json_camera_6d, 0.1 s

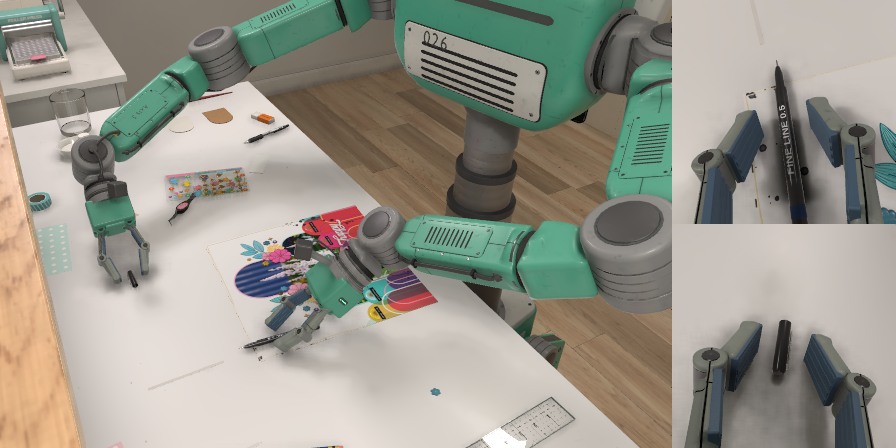R -347 80 1029, 39 88 -27, -88 28 -38, 34. L -85 162 914, -75 65 10, -37 -54 76, 34. Base. Camera 682, 0 -81 -58
{"right": {"position": [-0.347, 0.080, 1.029], "rotation": [0.264, -0.388, -0.883, -0.881, 0.275, -0.384], "gripper": 0.034}, "left": {"position": [-0.085, 0.162, 0.914], "rotation": [-0.547, -0.531, -0.646, -0.366, -0.542, 0.756], "gripper": 0.034}, "base": [0.000, 0.000, 0.000]}

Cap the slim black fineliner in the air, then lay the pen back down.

{"right": {"position": [-0.347, 0.080, 1.030], "rotation": [0.264, -0.387, -0.883, -0.882, 0.274, -0.384], "gripper": 0.000}, "left": {"position": [-0.085, 0.163, 0.915], "rotation": [-0.548, -0.531, -0.646, -0.366, -0.542, 0.756], "gripper": 0.024}, "base": [0.000, 0.000, 0.000]}
